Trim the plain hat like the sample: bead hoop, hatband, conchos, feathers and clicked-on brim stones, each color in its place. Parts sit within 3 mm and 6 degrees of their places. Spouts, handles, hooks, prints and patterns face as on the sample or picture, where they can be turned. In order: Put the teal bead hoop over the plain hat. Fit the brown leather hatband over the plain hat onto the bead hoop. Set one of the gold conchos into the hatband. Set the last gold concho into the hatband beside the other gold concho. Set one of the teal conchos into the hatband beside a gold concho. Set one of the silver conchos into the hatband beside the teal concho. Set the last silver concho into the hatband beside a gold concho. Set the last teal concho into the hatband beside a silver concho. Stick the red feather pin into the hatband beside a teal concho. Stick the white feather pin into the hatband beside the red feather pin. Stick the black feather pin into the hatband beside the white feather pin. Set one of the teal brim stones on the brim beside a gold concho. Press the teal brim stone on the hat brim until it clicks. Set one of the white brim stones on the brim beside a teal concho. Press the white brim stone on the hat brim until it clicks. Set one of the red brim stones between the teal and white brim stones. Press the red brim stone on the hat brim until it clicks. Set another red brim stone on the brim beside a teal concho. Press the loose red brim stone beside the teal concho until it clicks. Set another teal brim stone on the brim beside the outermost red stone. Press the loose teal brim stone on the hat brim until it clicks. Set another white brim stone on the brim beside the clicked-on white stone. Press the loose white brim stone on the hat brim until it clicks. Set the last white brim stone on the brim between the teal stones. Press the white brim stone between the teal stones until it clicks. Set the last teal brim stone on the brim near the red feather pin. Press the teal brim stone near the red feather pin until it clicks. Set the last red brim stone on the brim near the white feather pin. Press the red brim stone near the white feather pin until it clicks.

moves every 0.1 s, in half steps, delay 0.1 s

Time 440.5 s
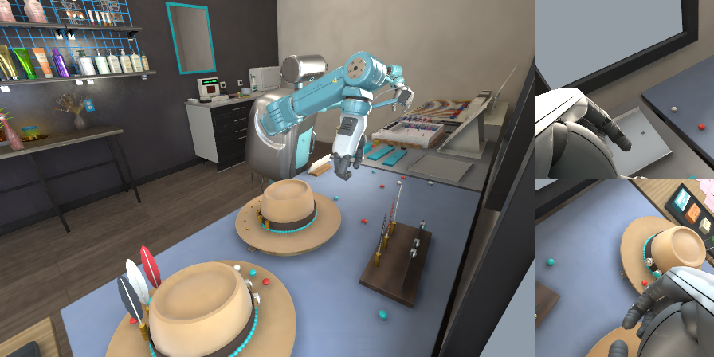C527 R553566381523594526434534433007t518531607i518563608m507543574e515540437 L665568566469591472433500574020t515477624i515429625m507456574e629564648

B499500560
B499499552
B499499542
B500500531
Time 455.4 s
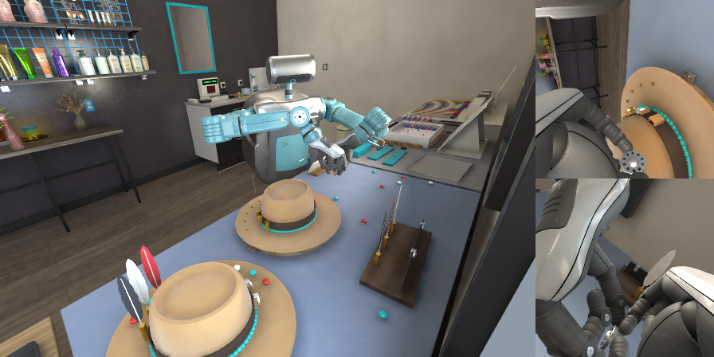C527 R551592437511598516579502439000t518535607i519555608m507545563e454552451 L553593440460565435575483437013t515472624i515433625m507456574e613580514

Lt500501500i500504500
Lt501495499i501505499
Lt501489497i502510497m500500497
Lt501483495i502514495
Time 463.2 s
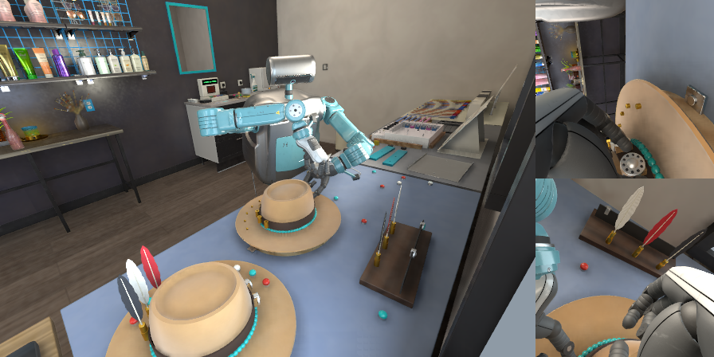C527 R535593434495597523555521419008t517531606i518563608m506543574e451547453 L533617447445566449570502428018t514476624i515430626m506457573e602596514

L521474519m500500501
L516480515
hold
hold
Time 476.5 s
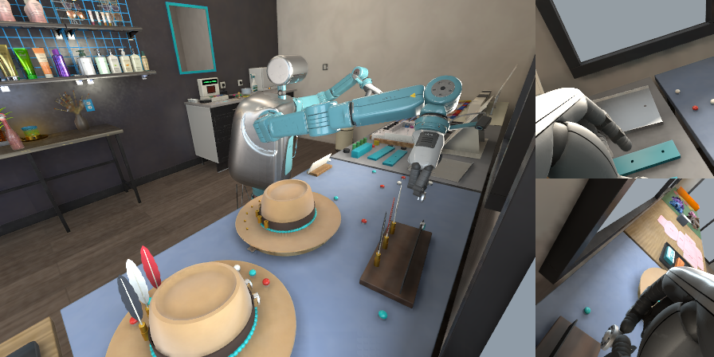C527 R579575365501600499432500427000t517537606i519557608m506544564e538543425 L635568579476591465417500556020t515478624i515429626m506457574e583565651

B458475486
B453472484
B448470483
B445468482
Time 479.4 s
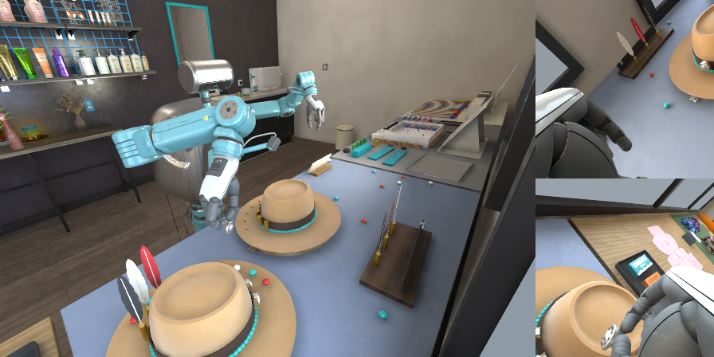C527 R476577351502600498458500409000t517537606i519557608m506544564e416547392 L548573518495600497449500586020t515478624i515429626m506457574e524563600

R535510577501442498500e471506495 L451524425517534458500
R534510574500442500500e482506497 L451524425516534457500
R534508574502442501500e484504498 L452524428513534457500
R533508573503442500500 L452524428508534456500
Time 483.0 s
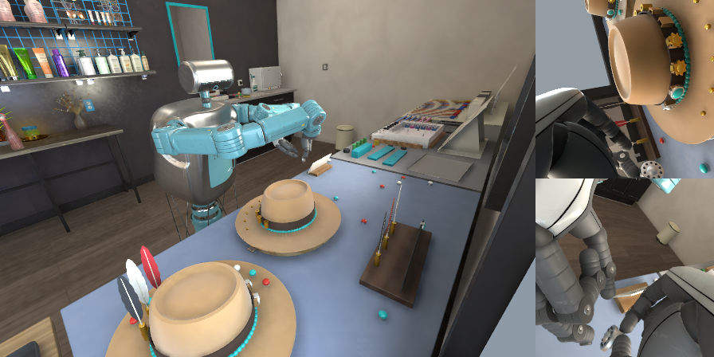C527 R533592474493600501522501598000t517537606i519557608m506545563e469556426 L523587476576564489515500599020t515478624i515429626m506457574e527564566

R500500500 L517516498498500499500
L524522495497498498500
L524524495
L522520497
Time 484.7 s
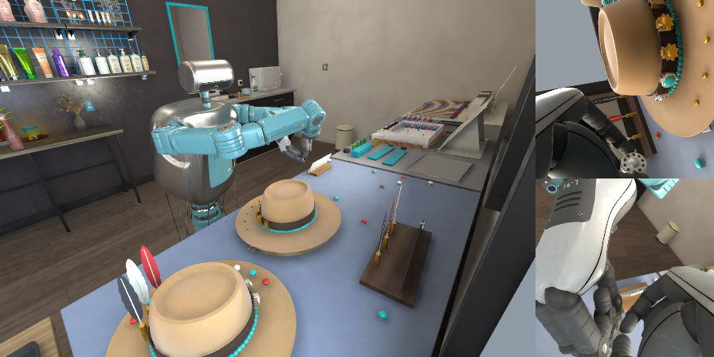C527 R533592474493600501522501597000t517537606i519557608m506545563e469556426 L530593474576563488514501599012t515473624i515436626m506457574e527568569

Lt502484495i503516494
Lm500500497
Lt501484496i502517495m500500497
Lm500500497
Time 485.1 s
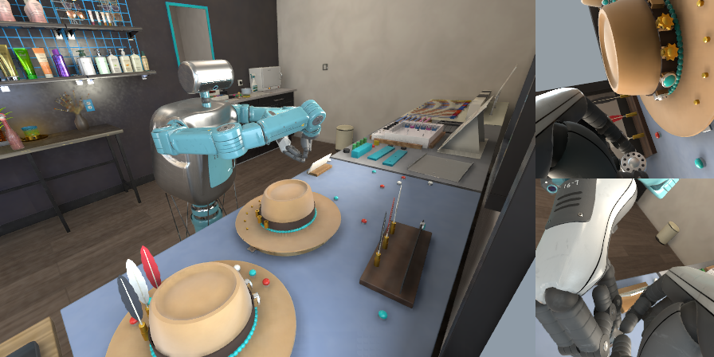C527 R533592474493600501522501597000t517537606i519557608m506545563e469556426 L530593474576563488514501599010t515472624i516437625m506456571e527568569

Lm500500497
hold
Li503517494m500500497
Rt501503499i501497499
Rt499500500i500499500 Lm500500497
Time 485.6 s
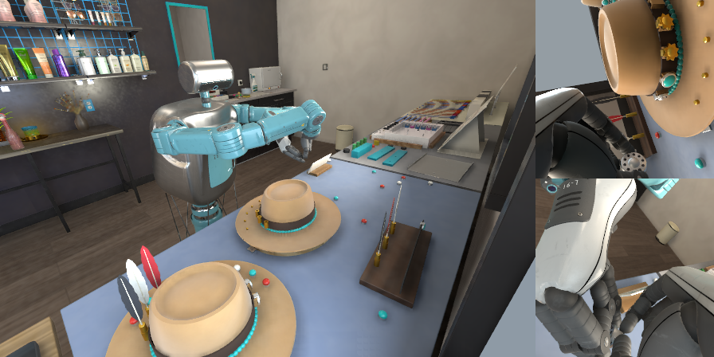C527 R533592474493600501522501597000t517537606i519557608m506545563e469556426 L530593474576563488514501599010t515471624i515437626m506456567e527568569

Rt500499500i500501500
Rt500498500i500502500
Rt500497500i499503500 Lt502484495m500499498
Rt500496500i499504499m500500501
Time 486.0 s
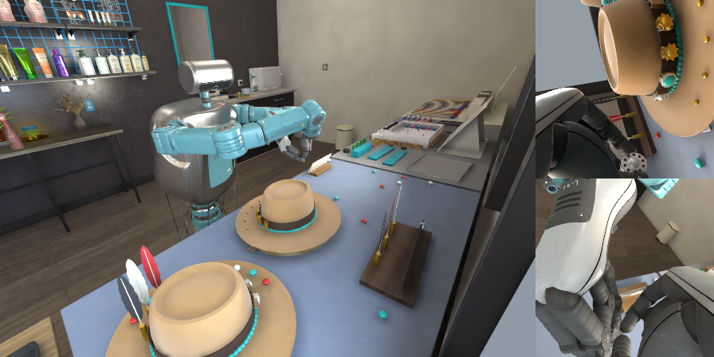C527 R533592474493600501522501597000t517536606i519558608m506545563e469556426 L530593474576563488514501599010t515472624i515438626m507456564e527568569

Rt500496500i499504499m500499505
Rm500498507
Rm500498508
Rm500500506
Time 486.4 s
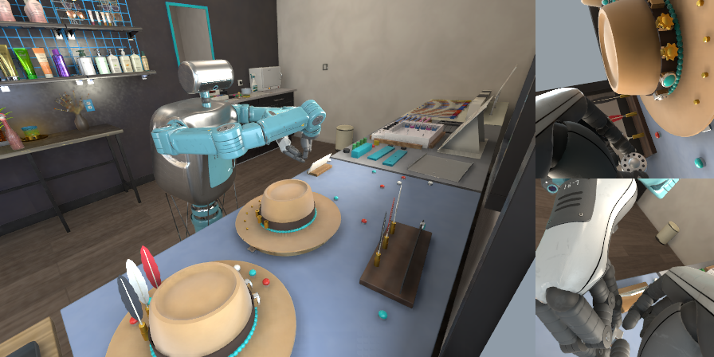C527 R533592474493600501522501597006t517532606i518563608m506544567e469556426 L530593474576563488514501599011t515472624i515438626m507455562e527568569

R500492500m500500503 L493496500
R503476500t501499500m500500502 L480488500
R493466492500496503500 L464490491503506500500
R477466477500492507500 L454504478508514499500
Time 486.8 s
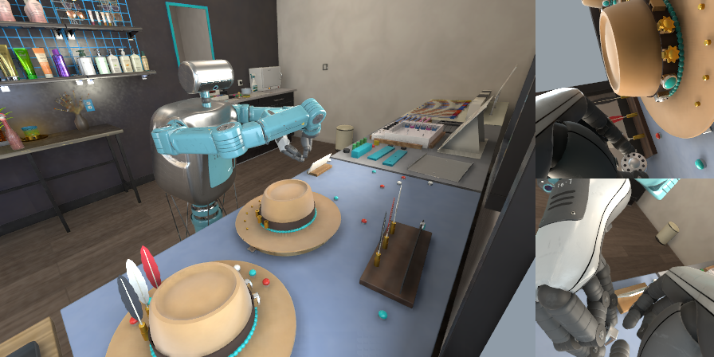C527 R533590474493600501522501597007t517531606i518563608m506543573e469555427 L528592474576563488514501599011t515472624i515438626m507455562e527568568

R454482458496486512500 L443520459512520497500e492492451
R433506439494480518500 L432534444516526495500e487494435
R420522429491476521500 L424542432518532493500e479500421
R419528428491474521500 L420546427518534493500e475504421
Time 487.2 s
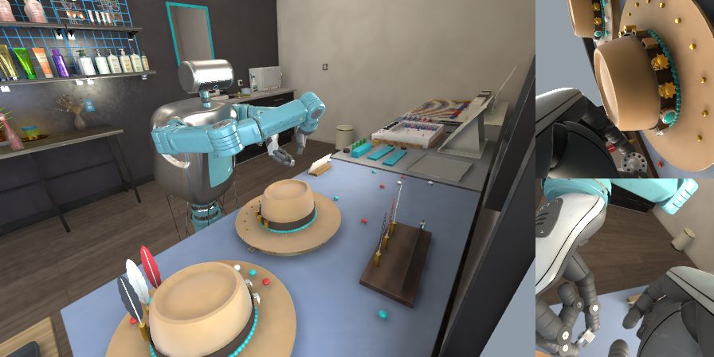C527 R524586466485599497512504599007t518531606i518563608m506543574e466553422 L516595466576563483528493596011t515472624i515438626m507455562e525566558

R424526435491476521500 L420546429519534492500
R434522445492480517500 L422544433519534492500
R450516460493486512500 L432540441516530492500
R466512472496490509500 L444532452510524493500
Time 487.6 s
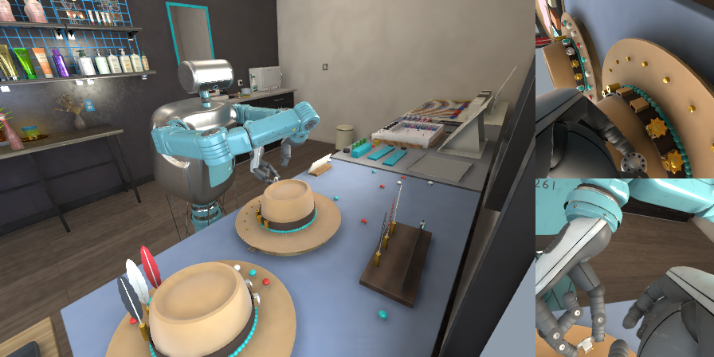C527 R508591452473596488495511599007t518531606i518563608m506543574e459556414 L499605451574561473549477584011t515472624i515438626m507455562e519567541

R481506485495494506500 L457524464508518493500
R492502494498498503500e497494498 L471516475505512496500
Re498492499 L484508485503508500500
L494504495
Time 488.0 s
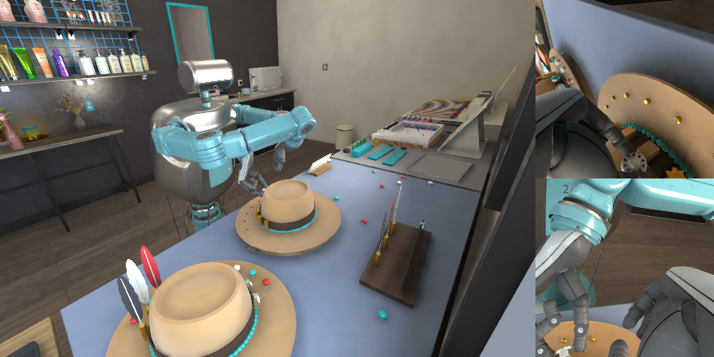C527 R502593447469594484489513599007t518531606i518563608m506543574e457557411 L489610442573560467559469575011t515472624i515438626m507455562e513568531

hold
R502500501
hold
R499500504498502499500
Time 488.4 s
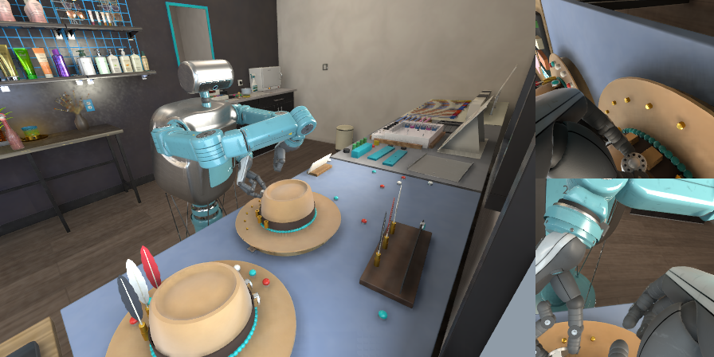C527 R502593447469594484489513599007t518531606i518563608m506543574e457556411 L488611442572560466560469574011t515472624i515438626m507455562e513568531

R497502508497506498500
R495502514494508495500
R494502518490512493500
R494502518489514494500
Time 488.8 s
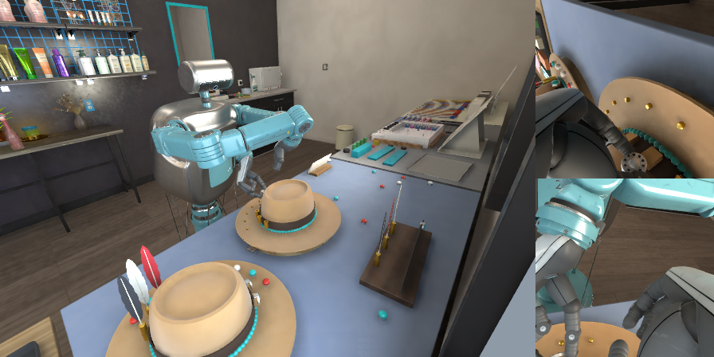C527 R502593450471594482494517598007t518531606i518563608m506543574e456556410 L488611442572560466560469574011t515472624i515438626m507455562e513568531

R493502515492512497500
R497502510495506496500
R499500504
hold
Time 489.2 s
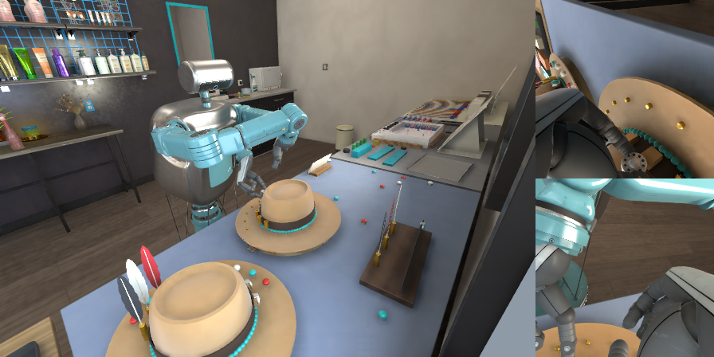C527 R501594452472594479502522597007t518531606i518563608m506543574e455555409 L488611442572560466560469574011t515472624i515438626m507455562e513568531

hold
hold
L499502494500500497500
L501506488499498494500e492512491
L504508488499498494500e492522491
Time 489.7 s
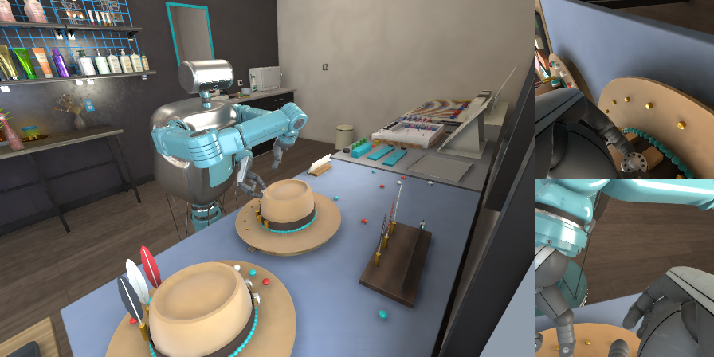C527 R501594452472594479502522598007t518531606i518563608m506543574e454555409 L488611441573559466560469574011t515472624i515438626m507455562e512568530

L502508491498498496500e492522494
L503506492e495514496
L504504495e498506499
L502504497502500501500e500502500
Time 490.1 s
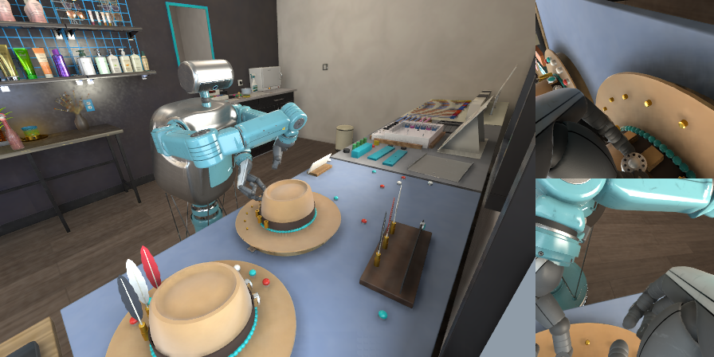C527 R501594452472594479502522598007t518531606i518563608m506543574e454555409 L489613439575557467558468575011t515472624i515438626m507455562e511572529

L501504498503500502500
L498502499503500502500
L497502498501500506500
L500506500490500513500
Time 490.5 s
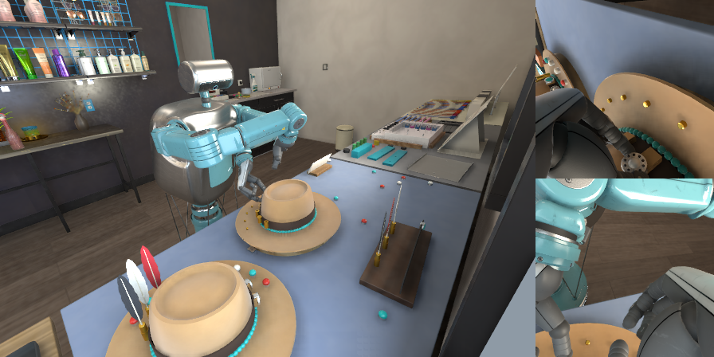C527 R501594452472594479502522598007t518531606i518563608m506543574e454555409 L489613439574559468558468574011t515472624i516438626m507455562e510572529

L505510504479500517500
L504510505483500512500t502483495i502515495
L502508501
hold
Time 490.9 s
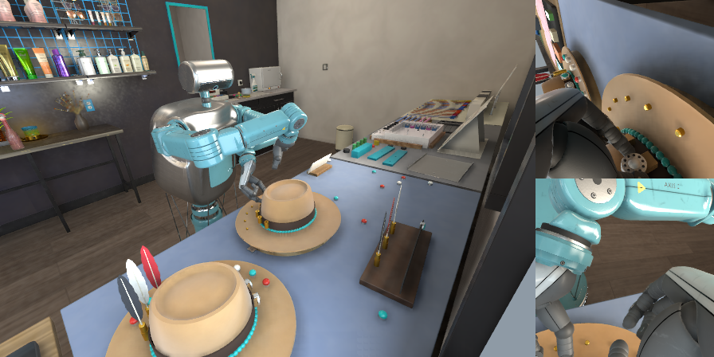C527 R501594452472594479501522598007t518531606i518563608m506543574e454555409 L489615439569562461561481577011t515472624i515438625m507455562e513577533

hold
hold
L503504502495502506500t503481495i503516495
L506506505489502512500
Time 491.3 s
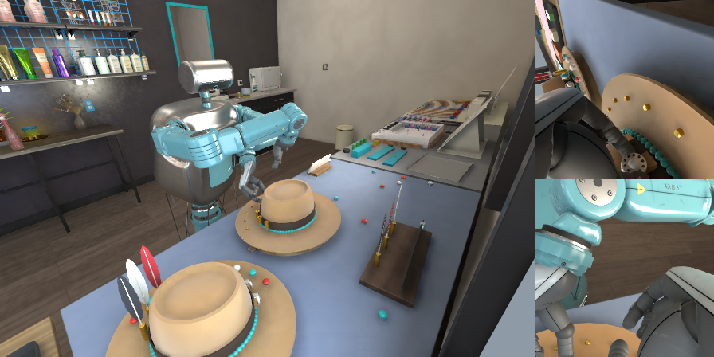C527 R501594452472594479502522598007t518531606i518563608m506543574e454555409 L489615439568562461561481577011t515472624i515438626m507455562e513578534

L507508508488502513500
L506508505487502510500
L503510502491502508500
L502510501494500505500
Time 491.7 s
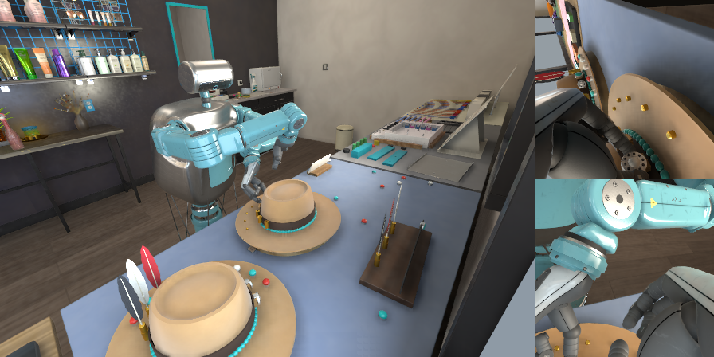C527 R501594452472594479502522598007t518531606i518563608m506543574e454555409 L490617440562564454563494577010t516471624i516437626m507455562e515583539

L500508500
L500506500499500502500
hold
hold
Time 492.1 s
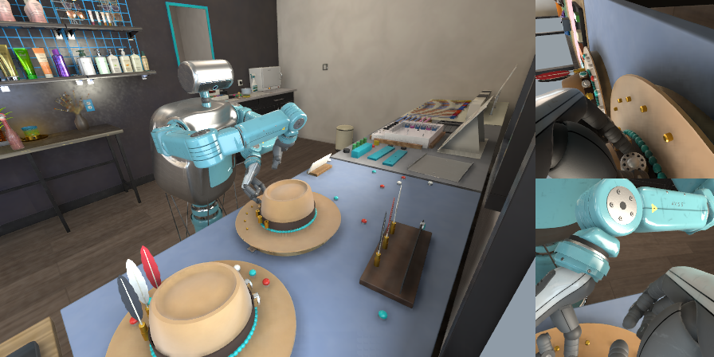C527 R501594452472594479502522598007t518531606i518563608m506543574e454555409 L490617440561564452563497577010t516471624i516437626m507455562e515585541

Lt502487497i502514496
Lt501496499i501505499
Lt500501500i500499500
Lt500501500i500499500
Lt500501500i500498500
Lt500502500i500498500
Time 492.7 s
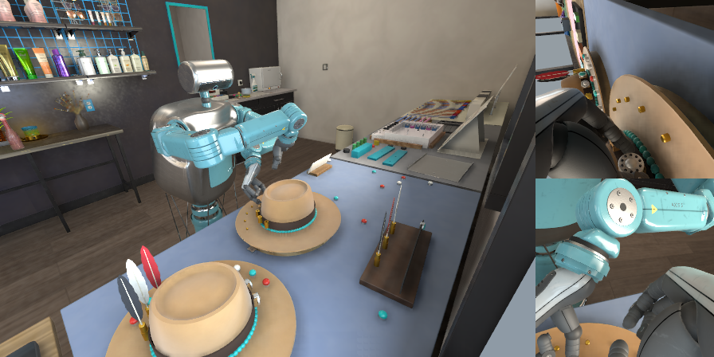C527 R501594452472594479501522598007t518531606i518563608m506543574e455555409 L490618440561564453563497577013t515473624i516435626m507455562e515585541

Lt500506500i500493500m500500502
Lt500505500i499495499m500501506
Lt500502500m500502507
Li500500499m500501507
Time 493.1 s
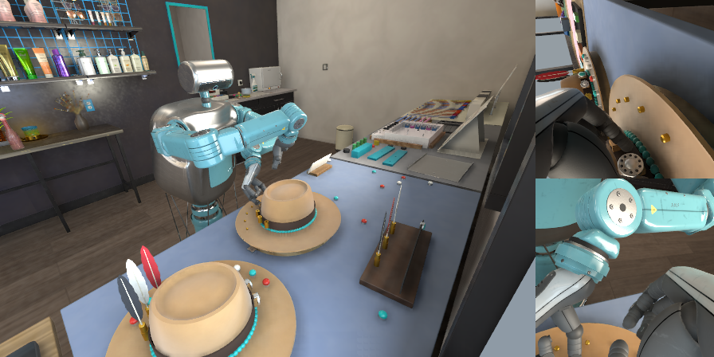C527 R501594452472594479501522598007t518531606i518563608m506543574e454555409 L490618440561564453563497577020t515477624i515429626m507456566e515585541

L500498500t500499500m500500506
L495492504m500500502
L488484509m500500502
L481476515
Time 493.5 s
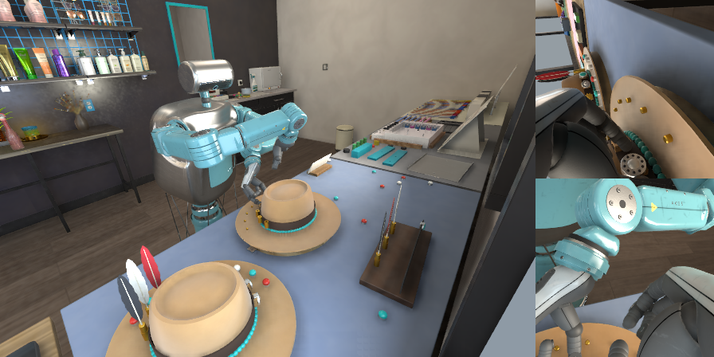C527 R501594452472594479501522598007t518531606i518563608m506543574e454555409 L490617440561564453563497577018t515477624i516429625m507457572e515585541

L475472519m500499502
L477474517
L483480512
L492490507
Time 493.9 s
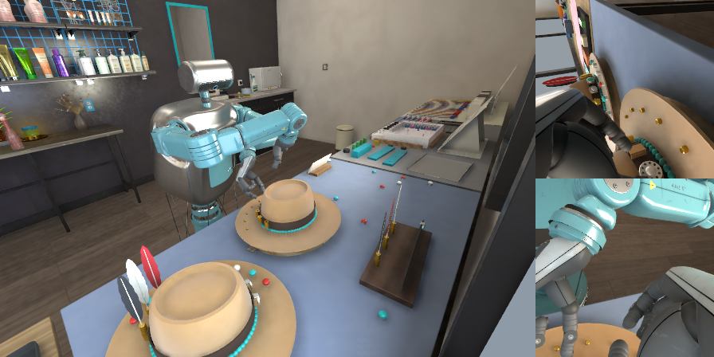C527 R501594452472594479502522598007t518531606i518563608m506543574e454555409 L485612444561564453563497577019t515477624i516429625m507456574e516583541

hold
hold
R500498493500508500500 L507496508503496502500t500501500i500499500
R501498483500518500500 L515490519505490506500
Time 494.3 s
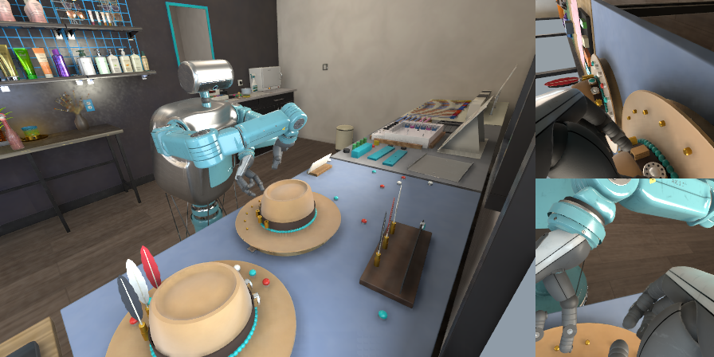C527 R501594452472594479502522598007t518531606i518563608m506543574e454555409 L485611445561564453563497577019t515477624i516429625m507456574e516583541

R502496471501528498500 L526482532508482513500
R501494463502538497500 L539476545509476517500t500501500
R502492454502548497500e451494465 L551468559513470522500e524472538
R503490447502554497500 L564462571515462527500
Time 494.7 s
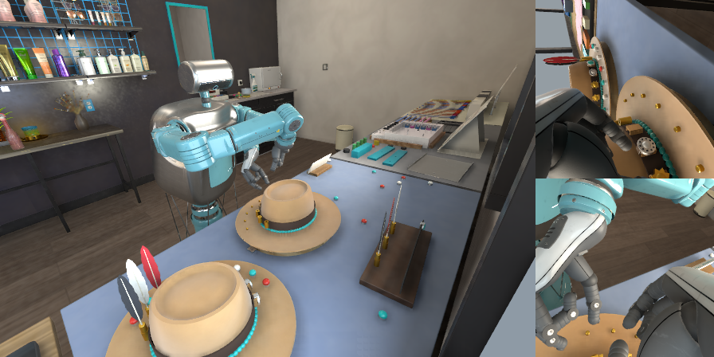C527 R501593446469594487525521595007t518531606i518563608m506543574e449555405 L491607453559573466552498585020t515478624i516429625m507456574e519581545

R501490446502556497500 L571456579513458532500
R501490446501558496500 L574456584512456537500
R501490446501558496500 L577456587509456537500
R501490446501556496500 L578454589508456536500
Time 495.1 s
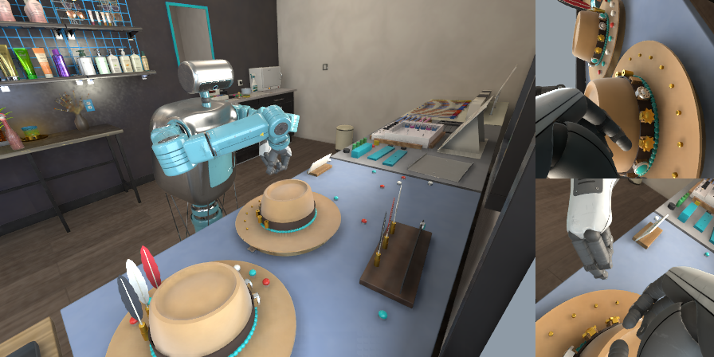C527 R501591435470595502562519576007t518531606i518563608m506543574e437555398 L506598471546588490524499597021t515478624i516429625m507456574e524575557

R500490447501556496500e443492479 L578454589504456538500
R498490446501556496500 L581456589501456538500
R498490446498556496500 L579456591498456539500e502484587
R500490447498556496500 L578456592497456538500
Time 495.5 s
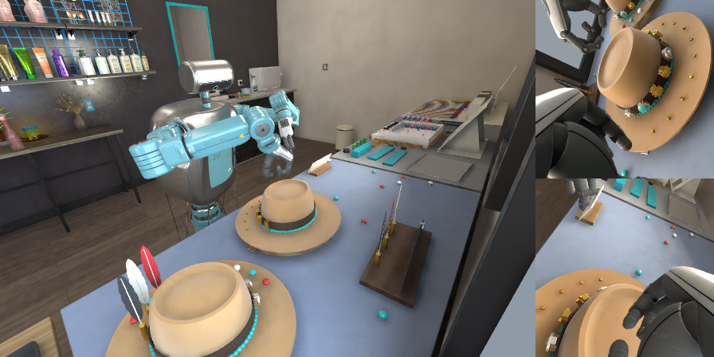C527 R502588424476596514588516544007t518531606i518563608m506543574e425554393 L522589490521598502493499600021t515478624i516429625m507456574e527573574

R499490449498558496500 L578456592492456537500
R499492449498558496500 L580460593489456534500
R499492449497556498500 L579460595486456535500
R499490449497556498500 L576458595485456533500
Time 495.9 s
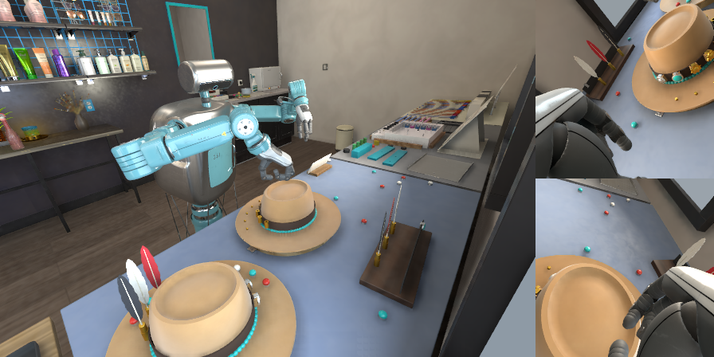C527 R502586413486597521599513503007t518531606i518563608m506543574e416553391 L537580510493600498461500592021t515478624i516429625m507456574e525570592

R499490449497558498500 L574460591483458529500
R499490449497558498500 L567464584481462525500
R499492449497556498500 L557472571481468521500
R499492449496556499500e494486501 L545478557485474516500
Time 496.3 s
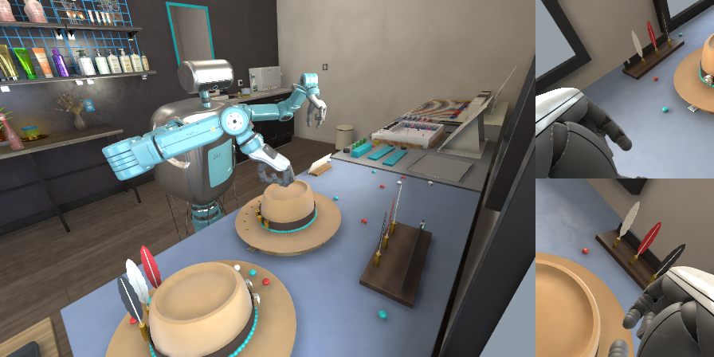C527 R502584402497597522592511462007t518531606i518563608m506543574e411553390 L552571528475595479436500577021t515478624i516429625m507456574e521570606

R500490450496558499500 L531484541490482510500
R500490450496558499500 L519488527495488506500
R500492450496556499500 L510494513498494503500
R500490450494556501500
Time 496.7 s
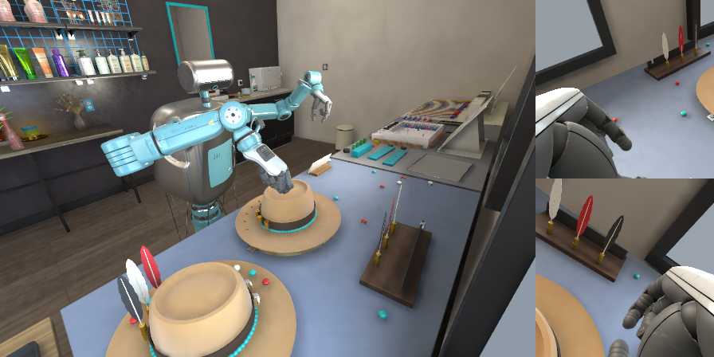C527 R502583391506598519568509427007t518531606i518563608m506543574e411551391 L558568536471591469427500569021t515478624i516429625m507456574e518569611

R499490452494558501500
R501490453494558501500
R502492451496556502500e535482507
R502492451496556502500e539480512
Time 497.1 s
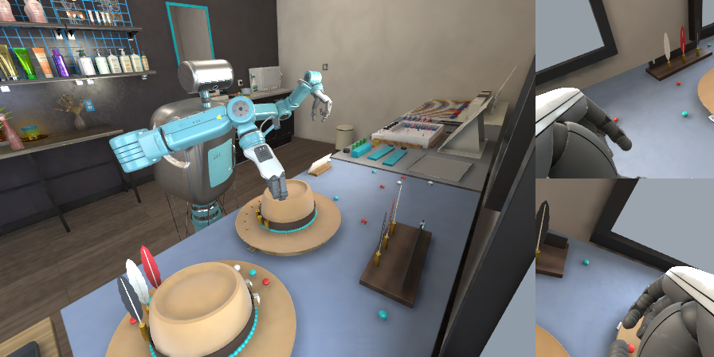C527 R502580380512599511532507405007t518531606i518563608m506543574e416549392 L558568536471591469427500568021t515478624i516429625m507456574e518569612

R502490451496556502500
R501490453496558502500
R500492450495558504500
R502492451496556505500
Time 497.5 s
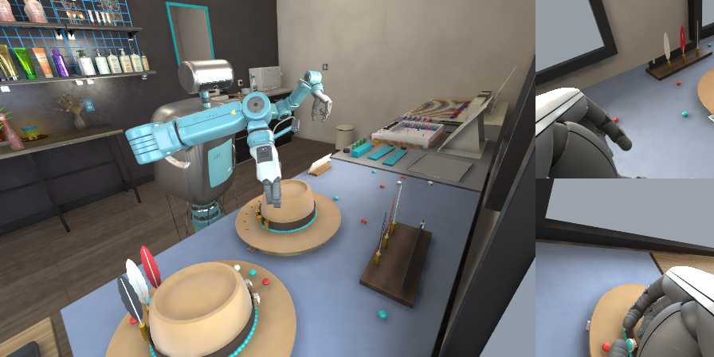C527 R502578369514599503490505401007t518531606i518563608m506543574e425545395 L558568536471591469427500568021t515478624i516429625m507456574e518569612

R502492451496556505500
R504492452498556503500
R503492457498550503500
R502492461498542503500
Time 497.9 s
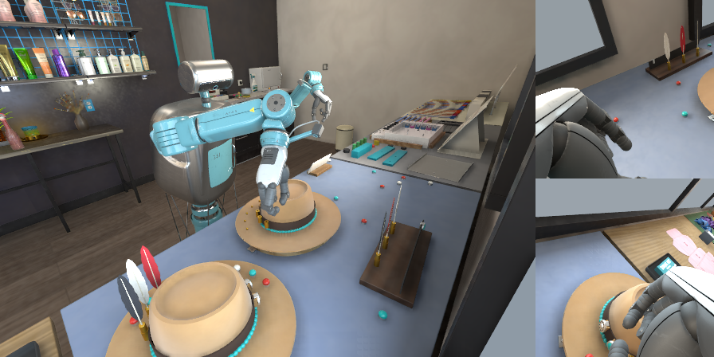C527 R503577359511599497451503413007t518531606i518563608m506543574e439543401 L558568536471591469427500568021t515478624i516429625m507456574e518569612

R502494471498530503500
R501498483498520503500
R499498492497510500500
R498498496498504499500
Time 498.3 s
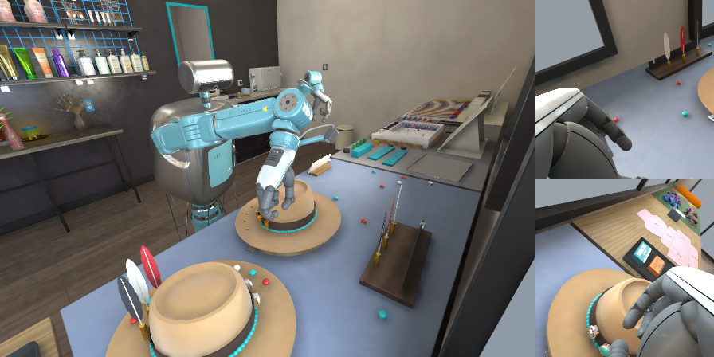C527 R503576354508600494434501425007t518531606i518563608m506543574e453543410 L558568536471591469427500568021t515478624i516429625m507456574e518569612

R500500497
hold
hold
hold
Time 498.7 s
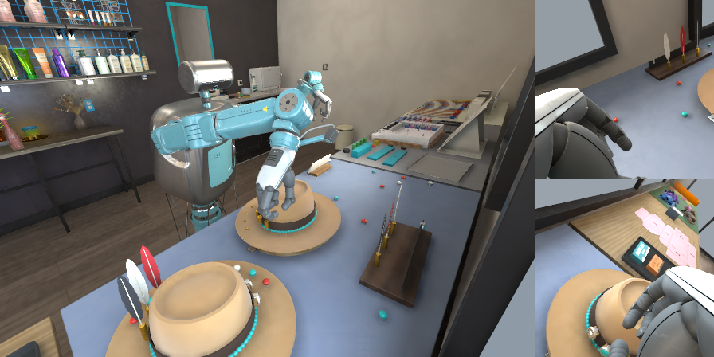C527 R503576353508599494433501425007t518531606i518563608m506543574e454543411 L558568536471591469427500568021t515478624i516429625m507456574e518569612

hold
B502502500
B506506500
B512512500
B518519500
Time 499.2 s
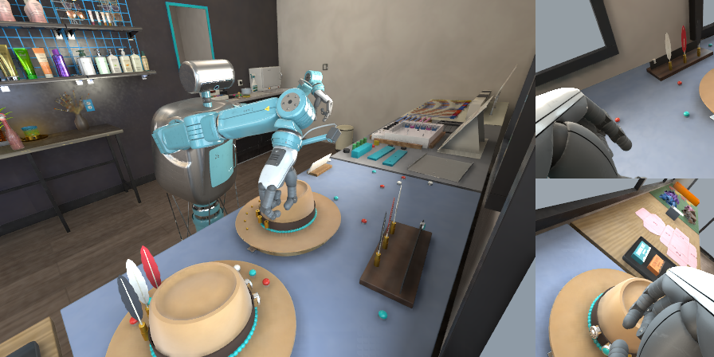C527 R505576354508599494434501425007t518531606i518563608m506543574e455543412 L560568537471591469427500568021t515478624i516429625m507456574e520569612

B524525500
B529530500
B534534499
B538539499
